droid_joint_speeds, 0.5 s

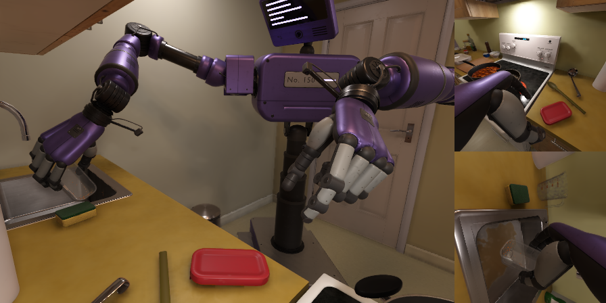R joints 8 114 -33 110 58 -60 45, 468 -989 900, -44 -45 -78, 86 -45 -23, 64, tips 26 37 217, 37 127 219, 7 127 219, -21 122 213, -48 125 191. L joints 92 1 -88 74 55 -53 93, 869 -293 1001, -2 -55 -84, -100 3 0, 75, tips 26 -12 218, 26 -150 219, 11 -76 130, -17 -70 116, -37 -68 104. Torso joints 415. Camera 1325 -475 1206, -97 6 -24, 6 100 1

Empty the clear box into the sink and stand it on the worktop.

[0.43, 0.14, -0.38, 0.00, 0.40, 0.48, 0.17, 0.70, 0.000, 0.000, 0.000, 0.000, 0.000, 0.000, 0.000, 0.000, 0.000, 0.000, 0.000, 0.000, 0.000, 0.000, 0.000, 0.00, 0.00, 0.00, 0.00, 0.00, 0.00, 0.00, 0.56, 0.000, 0.000, 0.000, 0.000, 0.000, 0.000, 0.000, 0.000, 0.000, 0.000, 0.000, 0.000, 0.000, 0.000, 0.000, 0.000]
